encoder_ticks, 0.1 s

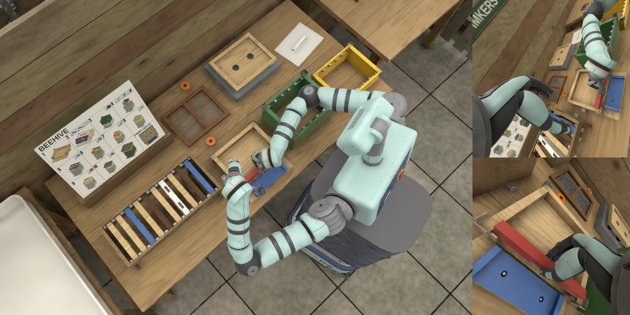R joints 92 8 -78 87 97 -118 155, 423 129 59, -27 8 -96, 91 -30 -28, 14, tips 12 25 104, 18 51 105, 4 53 105. L joints 57 77 11 114 150 -128 51, 426 301 383, 0 0 -100, -70 72 0, 66, tips 13 0 105, 18 -79 105, 4 -78 105. Torso joints 157. Base. Camera 183 637 1740, 19 -27 -94, -83 -56 -1
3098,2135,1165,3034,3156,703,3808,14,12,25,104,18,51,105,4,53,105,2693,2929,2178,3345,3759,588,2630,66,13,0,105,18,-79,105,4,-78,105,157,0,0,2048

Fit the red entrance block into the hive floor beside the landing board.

3098,2134,1165,3032,3158,702,3808,0,16,40,99,17,41,101,3,47,102,2693,2928,2178,3345,3758,588,2630,66,13,0,105,18,-79,105,4,-78,105,157,0,0,2048
